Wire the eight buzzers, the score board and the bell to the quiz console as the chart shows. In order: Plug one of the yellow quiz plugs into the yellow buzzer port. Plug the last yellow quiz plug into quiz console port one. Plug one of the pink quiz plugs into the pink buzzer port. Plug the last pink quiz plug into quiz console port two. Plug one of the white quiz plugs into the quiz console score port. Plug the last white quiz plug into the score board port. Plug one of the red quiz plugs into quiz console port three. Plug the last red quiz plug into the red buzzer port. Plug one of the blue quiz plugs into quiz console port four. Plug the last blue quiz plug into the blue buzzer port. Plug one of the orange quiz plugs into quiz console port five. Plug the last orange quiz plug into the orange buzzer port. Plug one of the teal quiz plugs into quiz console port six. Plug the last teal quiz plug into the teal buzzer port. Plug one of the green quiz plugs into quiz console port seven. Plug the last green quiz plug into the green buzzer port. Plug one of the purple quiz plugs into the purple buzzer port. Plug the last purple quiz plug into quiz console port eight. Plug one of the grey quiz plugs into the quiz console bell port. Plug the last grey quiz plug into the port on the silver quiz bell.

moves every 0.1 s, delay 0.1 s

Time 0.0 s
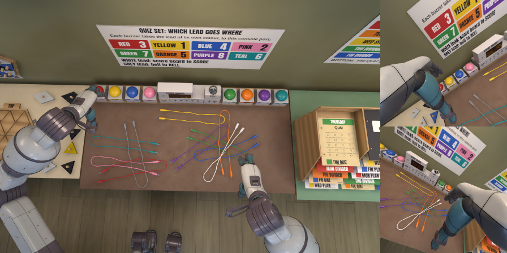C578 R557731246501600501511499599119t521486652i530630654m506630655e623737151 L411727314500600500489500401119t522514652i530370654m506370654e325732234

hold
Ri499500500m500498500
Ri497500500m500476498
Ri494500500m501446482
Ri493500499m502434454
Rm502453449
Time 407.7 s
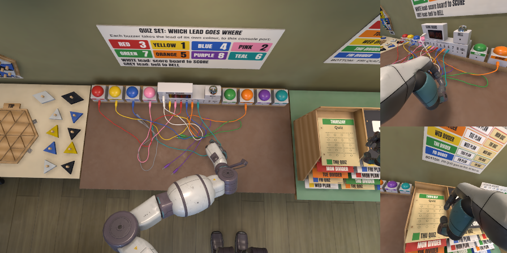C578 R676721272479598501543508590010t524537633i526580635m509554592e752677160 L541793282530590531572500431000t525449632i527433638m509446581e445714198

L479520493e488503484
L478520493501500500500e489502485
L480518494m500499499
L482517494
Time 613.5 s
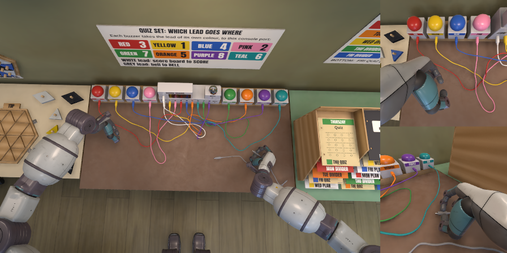C578 R594806277478590538587500550000t524543632i536568635m509555579e656707173 L418777294544574450534435432010t524464633i526420635m509445593e356697200

R502498500t503512495i494490494
R501494500t503511495i496490494m500501500
R500489500t503508496i499492496
R501482499t503505498i500496498
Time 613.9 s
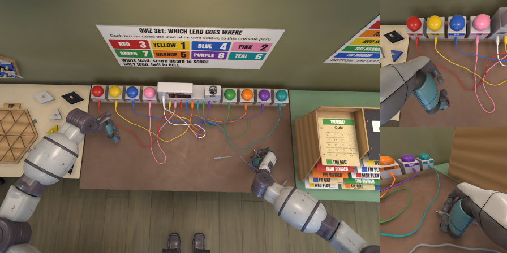C578 R594804277478590538587500550000t524544632i528569635m509556579e657706172 L418777295544574450534435433010t524464633i526420635m509445593e356697200

R502478496t502504499i500497499e506488493
R505474492e509485488
R506473489e510485484
R507476489t501504498
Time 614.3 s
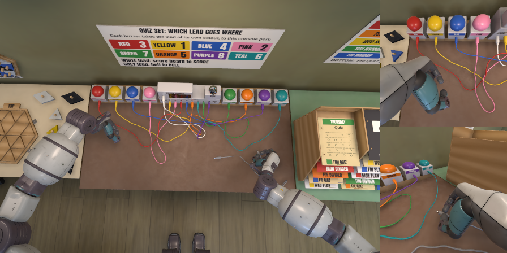C578 R596794274478590538587500550000t526544633i527569636m509556579e660701167 L418778295544574450534434433010t524464633i526420635m509445593e356697200

R505481491
R503492494
Rt500503498
R500500500
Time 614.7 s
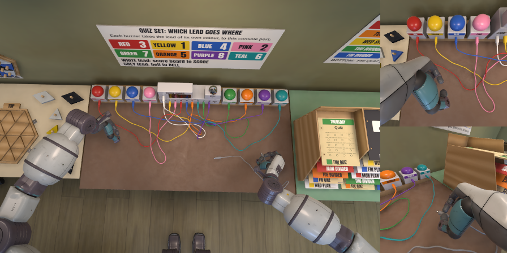C578 R597789271478590538587500550000t526544633i527569636m509556579e662699164 L418777295544574450534435433010t524464633i526420635m509445593e356697200

R500500500
Rt500505498i501496498
hold
hold
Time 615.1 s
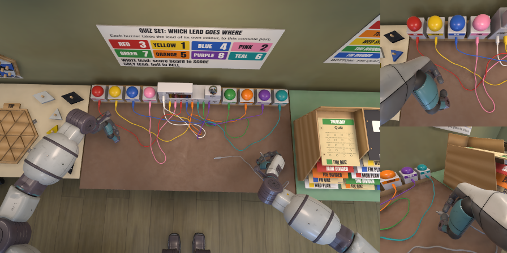C578 R597789271478590538587500550000t526544633i527569636m509556579e662699164 L418777295544574450534435433010t524464633i526420635m509445593e356697200

hold
hold
R492498507498501503500 L509500502502498501500
R483495515497503506500 L521499504504495501500
